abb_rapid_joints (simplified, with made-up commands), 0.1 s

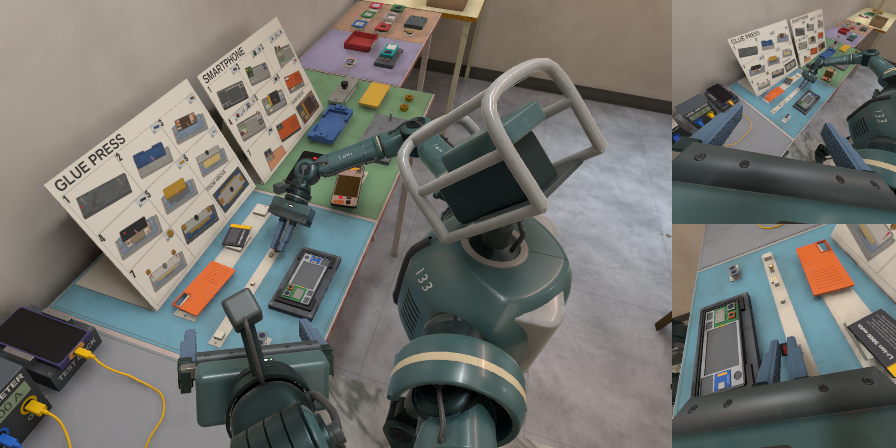R joints 75 64 -95 87 -41 51 -84, 491 -241 43, 13 76 -63, 98 -18 -1, 11. L joints 58 96 0 108 -36 86 -24, 293 313 492, 47 -72 -50, -87 -48 -12, 110. Torso joints 488. Base. Camera 138 585 932, 18 -72 -67, -96 -27 4
T_ROB_R: MoveAbsJ [74.5,63.8,-95.4,86.9,-41.0,51.4,-83.6], v10, fine, tool0;
T_ROB_R: g_MoveTo 10.8;
T_ROB_L: MoveAbsJ [57.6,95.9,0.4,107.9,-36.2,85.7,-24.4], v10, fine, tool0;
T_ROB_L: g_MoveTo 110.0;
Set_torso [487.7];
Set_base [0.0,0.0,0.0];

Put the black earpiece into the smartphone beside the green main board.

T_ROB_R: MoveAbsJ [82.6,64.1,-100.5,98.2,-54.1,49.8,-66.5], v500, fine, tool0;
T_ROB_R: g_MoveTo 8.4;
T_ROB_L: MoveAbsJ [57.4,95.9,0.5,107.9,-36.2,85.6,-24.4], v10, fine, tool0;
Set_base [-0.1,0.0,0.0];
